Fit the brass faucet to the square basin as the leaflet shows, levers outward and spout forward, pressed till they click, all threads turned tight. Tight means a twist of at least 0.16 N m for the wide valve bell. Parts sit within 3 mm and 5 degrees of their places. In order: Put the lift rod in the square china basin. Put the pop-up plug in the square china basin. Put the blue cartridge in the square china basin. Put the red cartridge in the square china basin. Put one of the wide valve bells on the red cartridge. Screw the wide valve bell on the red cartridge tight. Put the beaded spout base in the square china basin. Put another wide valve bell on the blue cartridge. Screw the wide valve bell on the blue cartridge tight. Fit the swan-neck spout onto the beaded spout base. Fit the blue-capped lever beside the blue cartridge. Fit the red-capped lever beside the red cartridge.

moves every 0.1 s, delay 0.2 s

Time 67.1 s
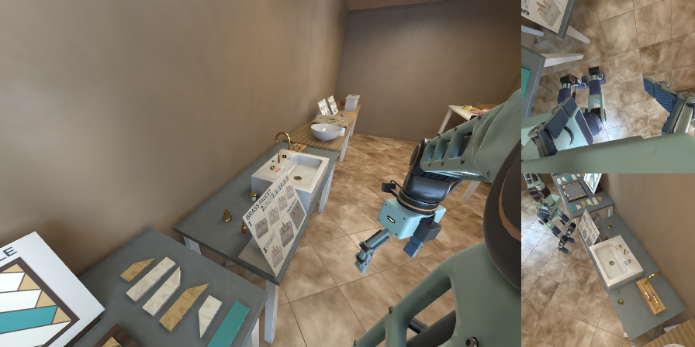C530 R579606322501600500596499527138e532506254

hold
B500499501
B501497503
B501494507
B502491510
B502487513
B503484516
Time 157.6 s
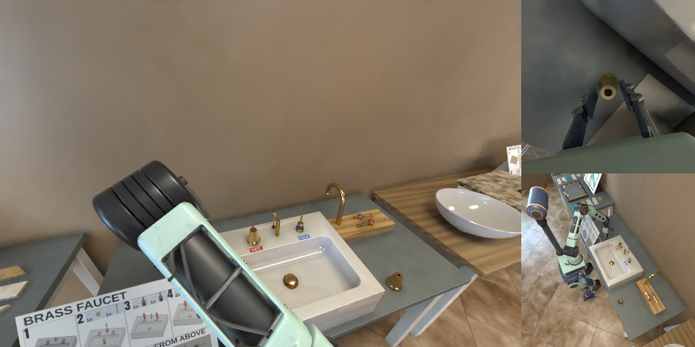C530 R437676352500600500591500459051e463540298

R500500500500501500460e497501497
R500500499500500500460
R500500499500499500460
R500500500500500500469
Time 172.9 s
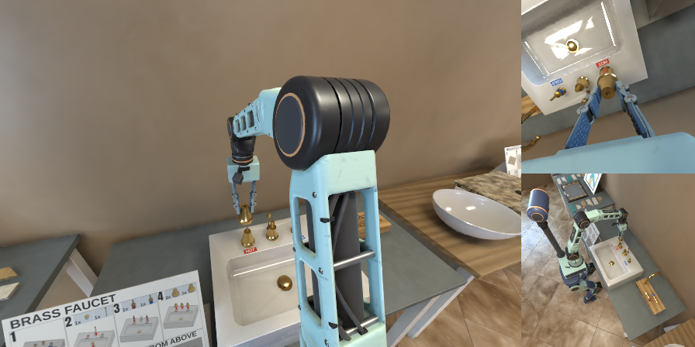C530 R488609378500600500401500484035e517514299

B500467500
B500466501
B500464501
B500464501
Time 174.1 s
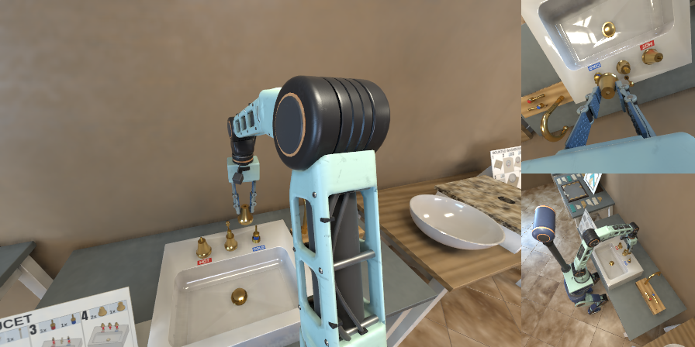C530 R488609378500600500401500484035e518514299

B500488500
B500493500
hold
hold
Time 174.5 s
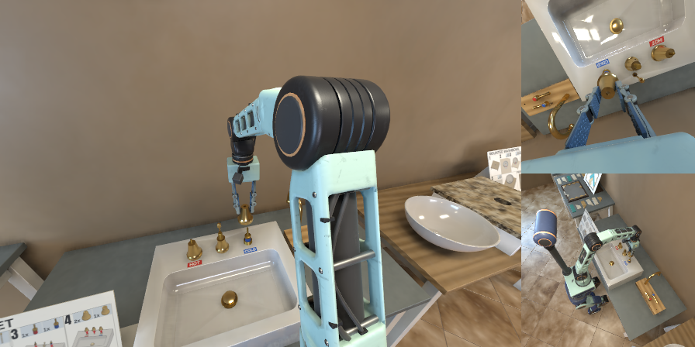C530 R488609378500600500401500484035e517514299

hold
hold
R501505500
R501512500
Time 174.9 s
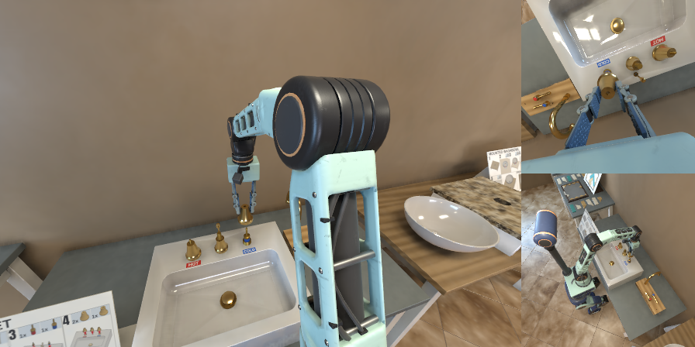C530 R488609378500600500401500484035e517514299

R501515500
R501513499
R501507500
hold
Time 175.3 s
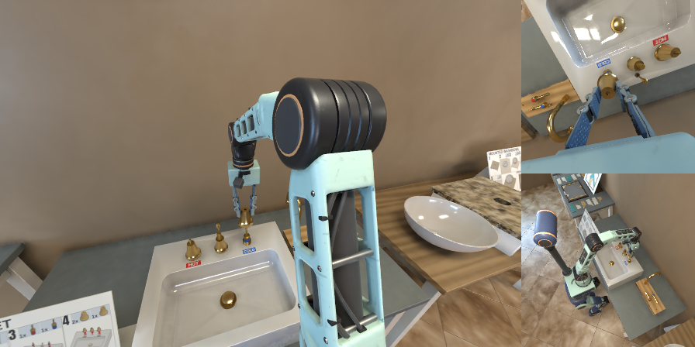C530 R488615378500600500401500484035e517515300

hold
hold
R500506499501500499500
R500515499
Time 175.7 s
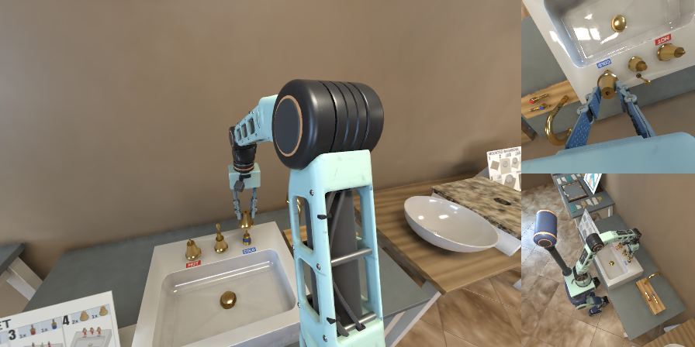C530 R489616378500600500401500484035e517515300

R499522500
R500525501
R500527500
R500526499
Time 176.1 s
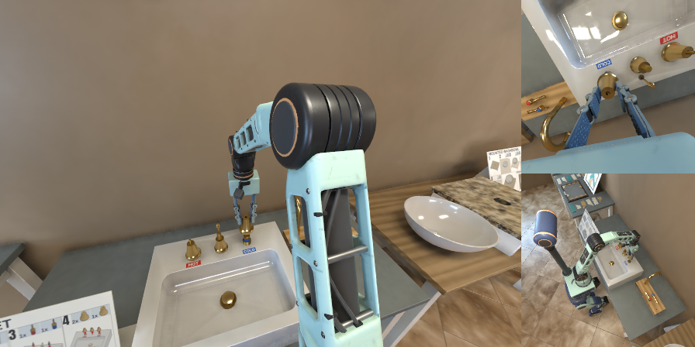C530 R488624378501600501401501484035e516516302

R500520499
R500513500
R501510500
R501510500
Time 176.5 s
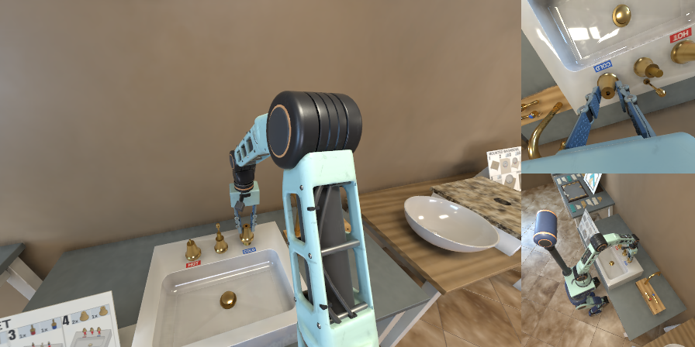C530 R488634378501600501401501484035e516518307

R500508500
R500506500
R500504500
R501501500500500499500
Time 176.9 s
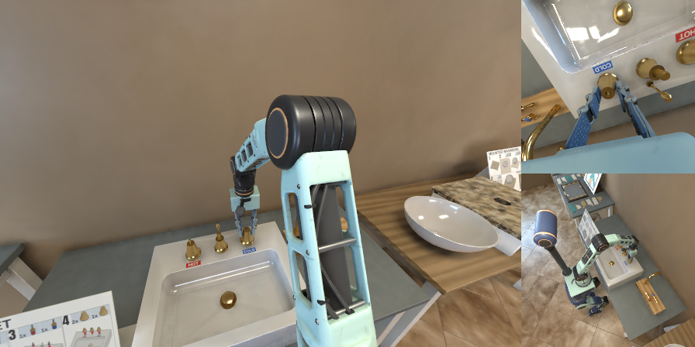C530 R488639378501600501401501484035e515520309

hold
hold
R500499500500500500500
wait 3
R501500500500511500505
R501501500500524500500
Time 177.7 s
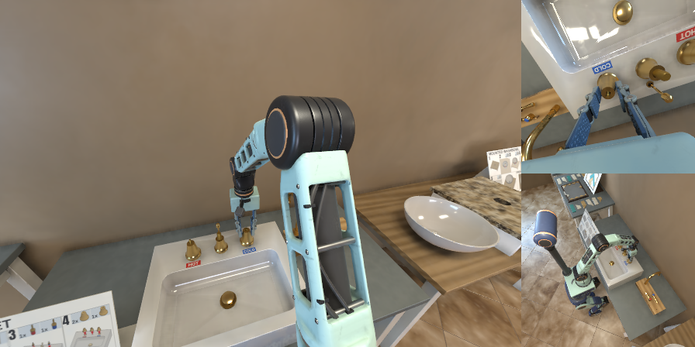C530 R488639378501600501401501484035e515520309

R501501500500538500500
R501501500500548500500
R501501500501552500500
R501501500501553500500
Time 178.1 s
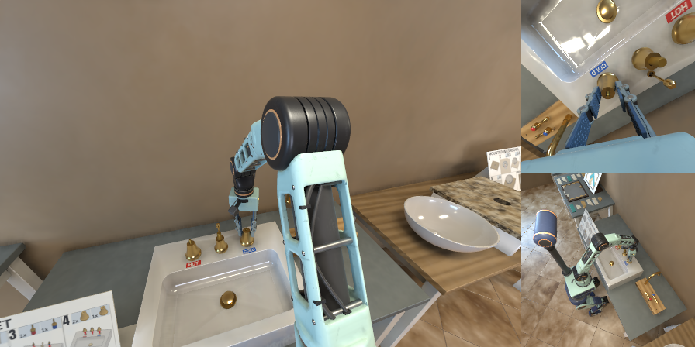C530 R488639378501600501402501518035e513520309

R501501500500553500500
R501502500500553501500
R501502500500553500500e485501496
R500502500500552500500
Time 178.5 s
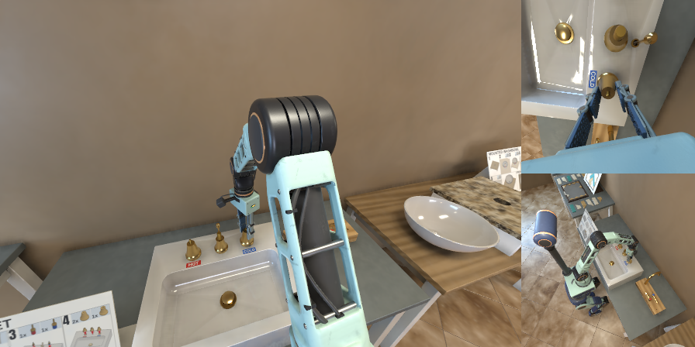C530 R488639378501600501444500583035e509520307

R500502500500552500500
R500502500500553500500
R501502500500553500500
R501502500500552500500
